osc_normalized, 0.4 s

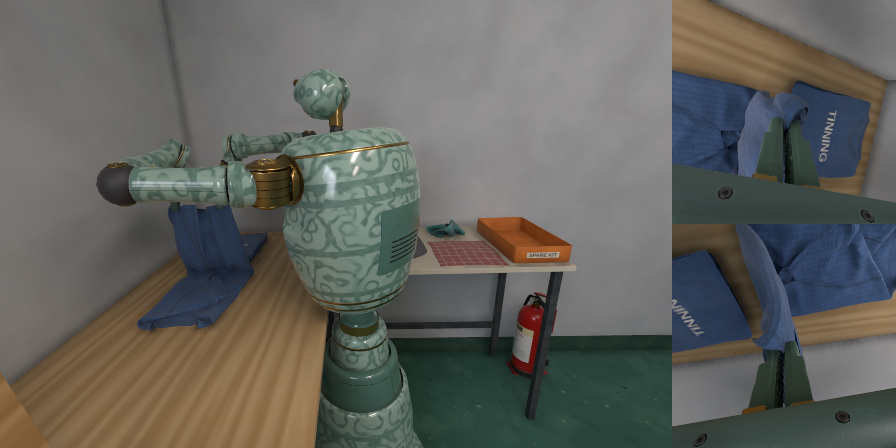R 453 171 1103, 35 21 -91, -66 75 -8, 4. L 573 276 1101, 49 -3 -87, 61 -70 37, 4. Base. Camera -556 661 1357, 66 -68 -31, -73 -68 -4

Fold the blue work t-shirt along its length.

[0.016, -0.031, 0.000, -0.001, 0.000, -0.018, 1.00, 0.019, -0.042, -0.001, -0.002, 0.001, -0.015, 1.00, 0.000, 0.000, 0.014]
